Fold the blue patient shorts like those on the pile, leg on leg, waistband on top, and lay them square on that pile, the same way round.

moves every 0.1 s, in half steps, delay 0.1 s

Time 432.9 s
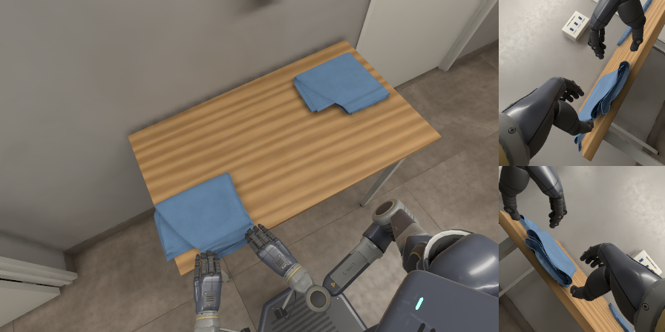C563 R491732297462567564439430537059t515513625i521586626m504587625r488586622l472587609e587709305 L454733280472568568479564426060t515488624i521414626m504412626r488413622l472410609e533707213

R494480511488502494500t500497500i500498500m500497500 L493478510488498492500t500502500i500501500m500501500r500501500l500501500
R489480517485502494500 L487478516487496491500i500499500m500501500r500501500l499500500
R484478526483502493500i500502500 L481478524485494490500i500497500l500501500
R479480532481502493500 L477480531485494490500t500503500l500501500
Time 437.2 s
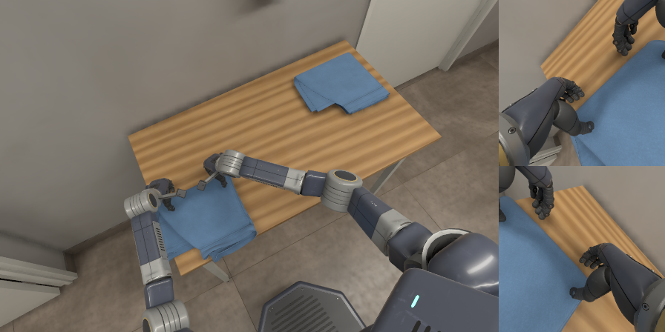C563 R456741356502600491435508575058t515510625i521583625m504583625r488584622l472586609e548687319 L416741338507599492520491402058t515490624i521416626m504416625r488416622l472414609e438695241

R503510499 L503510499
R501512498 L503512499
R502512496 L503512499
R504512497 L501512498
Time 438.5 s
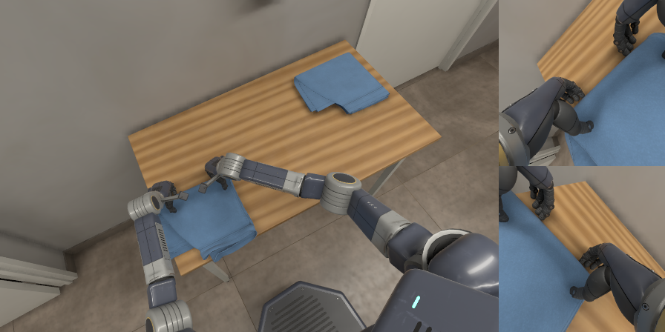C563 R456745355502599489435509575051t515514625i521579625m504579625r488580622l472582609e548689318 L416746337507599492520490403051t515487624i521421626m504421625r488420622l472418609e439696241

R505502494t500504500i500495500m500495500r500495500l500495500 L505502491496500500500t501496500i500505500m500505500r500505500l500505500
R506502492499500497500t500504500i500495500m500495500r500495500l500495500 L505502491t501496500i500506500m500505500r500506500l500505500
R506502492497500496500t500504500i500495500m500495500r500495500l500495500 L505502491498500499500t501496500i500506500m500505500r500506500l500505500
R506502492t500504500i500495500m500495500r500495500l500495500 L505502491498500499500t501496500i500506500m500505500r500506499l500505500
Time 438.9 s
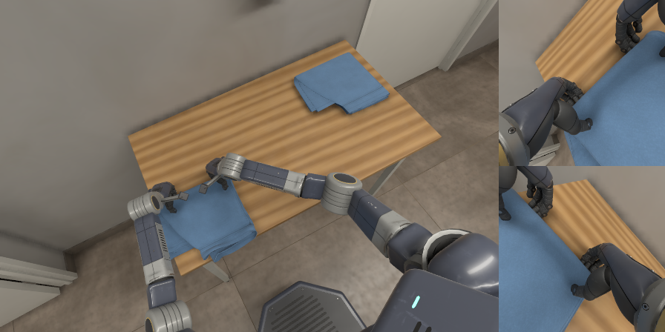C563 R457745354504599488435512575041t515518624i521574625m504574625r488574622l472576609e548689318 L417746336507599489520488403041t514482624i521426626m504426625r488426622l472424609e439696241

R506502492496502498500t500504500i500495500m500495500r500495500l500495500 L505500491496500498500t501496500i500506500m500505500r500506500l500505500
R508502493t500504500i500494500m500495500r500495500l500495500 L505500491t501496500i500506500m500505500r500506500l500505500
R508500493498500499500t500504500i500494500m500495500r500495500l500495500 L505502491497500501500i500507500m500505500r500505500l500505500
R508502493498500499500t501505500i500493500m500495500r500495500l500495500 L503502490497500501500t500496500i500507499m500505500r500506500l500505500
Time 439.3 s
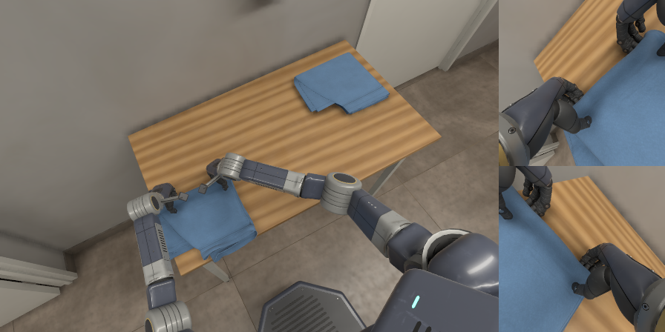C563 R458745353505599486435514575033t515522624i521570626m504568626r488568622l472569609e549689318 L418746335508599488520486403031t515478624i521431626m504432625r488433622l472430609e439696241

R506502492496500498500t500505500i500493500m500494500r500494500l501495500 L503500490496500500500i500508499m500505500r500506500l501505500
R506502492497500496500t500506500i500492499m500494500r500494500l501495500 L503502490t500496500i500508499m500506500r500505500l501505500
R508502493t500507500i500491499m500494500r500494500l500495500 L503502490498498499500t500495500m500506499r500506500l500505500
R508502493499500497500t500503499i500491499m500493499r500494500l500495500 L503502490496498498500i500508499m500506499r500506500l500505500
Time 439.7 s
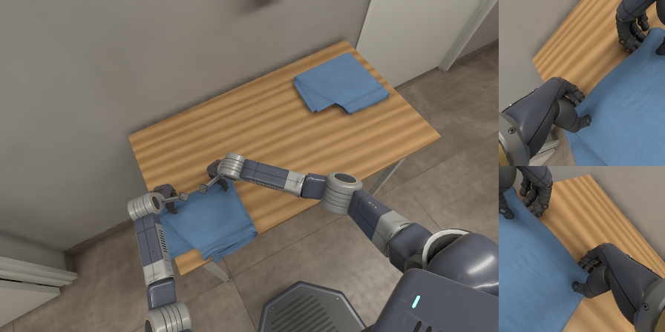C563 R458745352507599484435516575026t515523625i521565626m504563626r488562622l473563609e548689318 L418746333508599486520484403025t515476624i521436626m504437626r488439622l473437609e439696240

Rt500502499i500492499m500493499r500494499l500495500 Lt500494500i500508499m500506499r500506499l500505500e493492501
R505504498498500499500i500497499m500493499r500494499l500495500 Lt500498499i500508499m500506499r500507499l500505500
Rm500494500r500494500l500495500 Li500505499m500506499r500506499l500505500
Rm500494500r500495500l500495500 Li500502499m500506500r500506500l500505500
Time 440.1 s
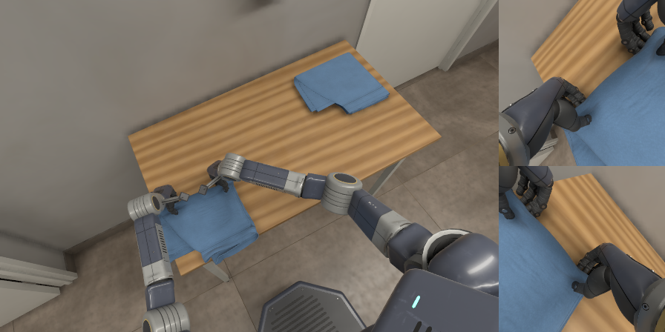C563 R459745351507598484435517574022t515522625i522561626m504557626r488556622l472557609e548689318 L418746333509598484520483404020t515476625i522441626m504442626r487446622l472443609e438695240

Rm500494499r500495500l500495500 Lm500506500r500506500l500505500
Rm500493499r500494499l500495500 Lt499497500m500506499l500505500
Rm500493499r500494499l500496500 Lm500507499r500504499l500505500
Rt500509499i499496499m500497499r500499500l501500500 Lm500507499
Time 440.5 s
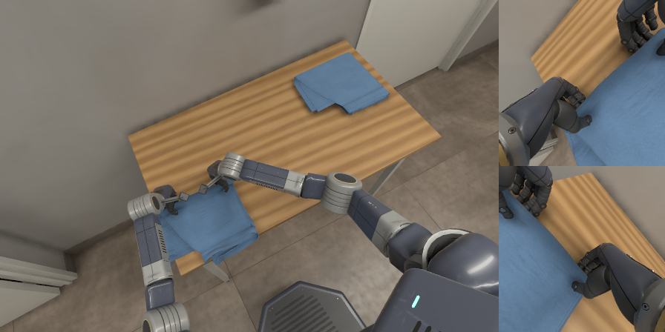C563 R459745351507598484435517574018t516523625i522561626m504552626r487550622l472551609e548689318 L418746333509598484520483404019t515478625i522441626m504446626r487451622l472449609e438695240

Rt500518496i499491497m501496497 Lt500491499i499504499m500504498r500500499l501500500
Rt501526493i499487496m501494496r501500500l500501500 Lt501481496i499509497m501506496r501500500l501500500
Rt501526492i499488496m501492496r500498500l500499500 Lt502473492i499513495m501508495r500501500
Lt502473492i499513496m501509496
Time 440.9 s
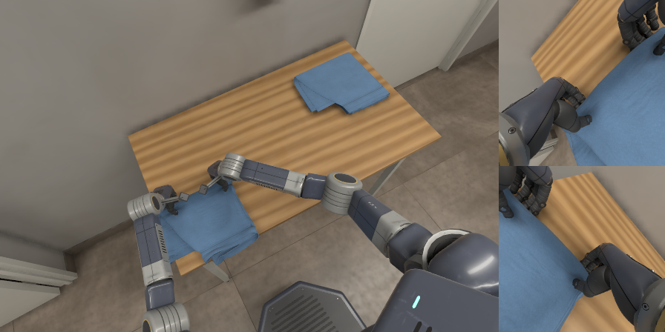C563 R459745351507598483435517574007t516531624i521554624m504551626r488550622l473551609e548689318 L418746332509598484520483404011t516472624i521445625m504448626r487451622l473450609e438695240

Ri500490496m501491496r500498499l500498500 Li499511496
Rt501522492r500498499 Li499511496
Rt501523492 Lt501479493i499512496m501510496
Rm500490496 Li500513495m501511495
hold
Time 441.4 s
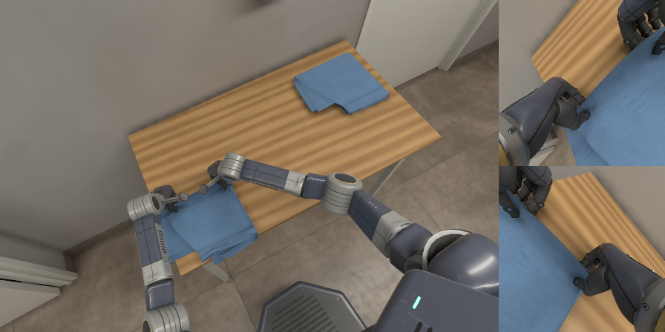C563 R459745351507598483435517574006t517532624i522554624m505551626r487548622l472549609e548689318 L418745332509598484520483404004t517467624i520447625m505449627r487452622l473451609e438695240

Ri498489497 Lt501478492i500513495m500511495
hold
Rt501524492i499489496
Ri500488495 Li498513495
hold
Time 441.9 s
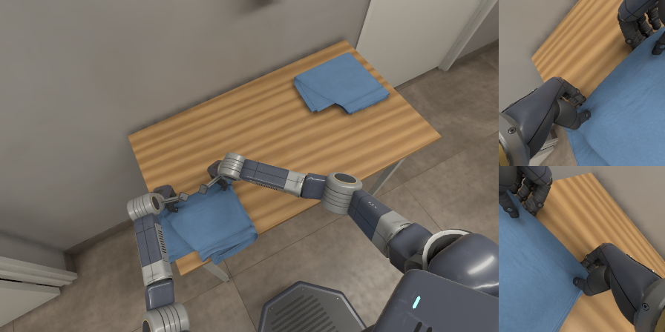C563 R459745351507598484435517574005t517531624i522553625m504550627r487548622l472549609e548689318 L418745333509598484520483404004t517467624i522447625m505449627r487452622l473451609e438695240

Rt501525491
R504502497m501490495 L502502496t500477492
hold
R504498497 L502498496i498513495
R502496496 L502494496
R502492496 L502492496t501476491
R502488496e501490507 L502488496i499513494
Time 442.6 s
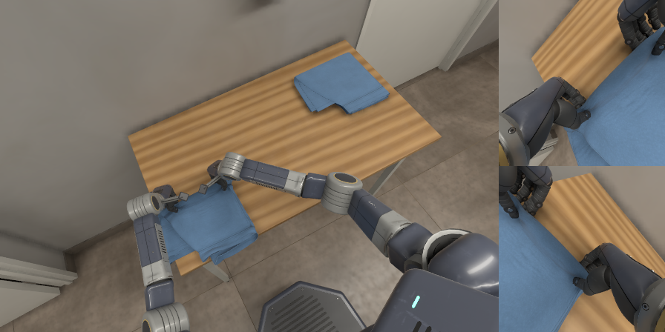C563 R459744351507598483435517574005t517532624i522553625m503550626r487548622l472549609e549689318 L418745332509598484520483404003t517467624i521448626m505450627r487453622l473451609e438695240

R504484497 L504482497
R504480497 L504478497
R504476497i498488495 L505476496502500501500i499513495
R505472496502500501500 L505474494
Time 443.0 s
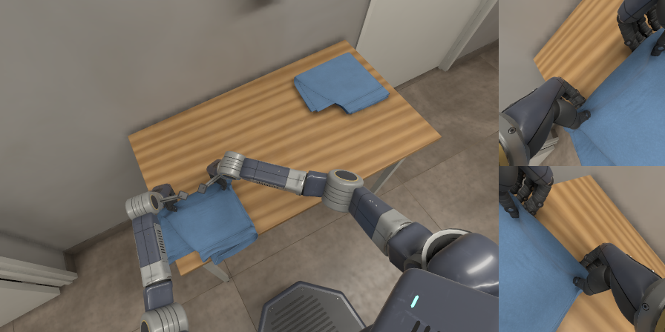C563 R459741351507598483435517574004t517532624i522553625m503549626r487548622l472549609e549687319 L419741332509598484520483404003t517467624i521448625m505450627r487453622l473451609e437695239

R506468492503500504500 L505472491502500501500
R507466490 L506466489504500502500
R508466488502500501500 L508466488
R508466488502500501500 L506466488502500501500
